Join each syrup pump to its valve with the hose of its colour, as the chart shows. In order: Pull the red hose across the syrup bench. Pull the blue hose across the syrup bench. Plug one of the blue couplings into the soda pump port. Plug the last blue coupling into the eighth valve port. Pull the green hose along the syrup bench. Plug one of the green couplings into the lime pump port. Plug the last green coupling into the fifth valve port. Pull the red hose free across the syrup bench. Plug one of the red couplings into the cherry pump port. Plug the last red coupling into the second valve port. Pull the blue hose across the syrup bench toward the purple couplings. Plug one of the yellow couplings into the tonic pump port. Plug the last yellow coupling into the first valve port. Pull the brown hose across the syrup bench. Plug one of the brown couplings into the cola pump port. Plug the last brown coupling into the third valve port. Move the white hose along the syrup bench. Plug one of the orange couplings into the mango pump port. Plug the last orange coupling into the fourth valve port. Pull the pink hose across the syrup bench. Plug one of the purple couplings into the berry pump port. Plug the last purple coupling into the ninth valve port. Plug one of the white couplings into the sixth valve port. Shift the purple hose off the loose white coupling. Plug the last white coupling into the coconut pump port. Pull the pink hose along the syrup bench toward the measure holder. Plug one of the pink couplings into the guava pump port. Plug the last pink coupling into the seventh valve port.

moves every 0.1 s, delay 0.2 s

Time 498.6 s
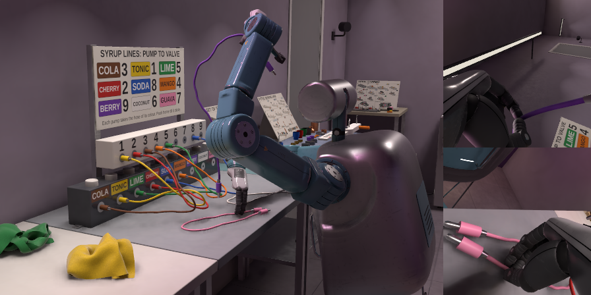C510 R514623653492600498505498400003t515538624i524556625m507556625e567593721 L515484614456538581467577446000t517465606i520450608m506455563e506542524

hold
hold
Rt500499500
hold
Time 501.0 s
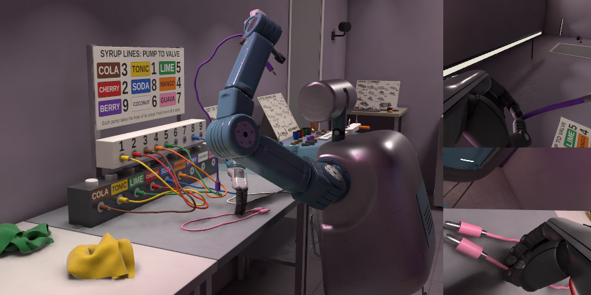C510 R514623653492600498505498400003t515538624i524556625m507556625e567593721 L515484614456538581467577446000t517465606i520450608m506455563e506542524

Rt500500501
hold
hold
hold
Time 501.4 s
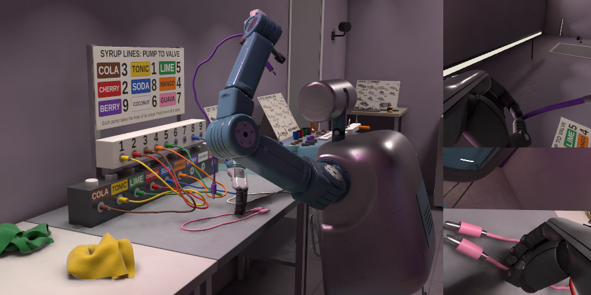C510 R514623652492600498505498400004t515538624i524556625m506556625e567593721 L515484614456538581467577446000t517465606i520450608m506455563e506542524

hold
hold
hold
Rt500499499
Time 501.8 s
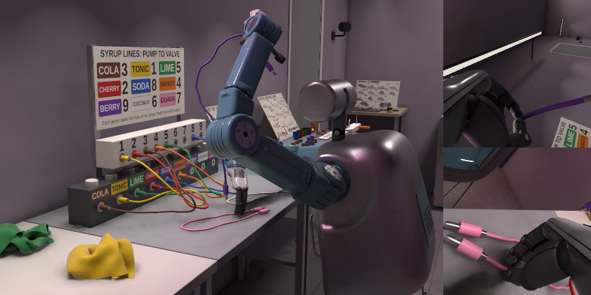C510 R514623653492600498505498400003t515538625i524556625m506556625e567593721 L515484614456538581467577446000t517465606i520450608m506455563e506542524

hold
hold
Rm501500500
Rt500502500i500498500m500499500
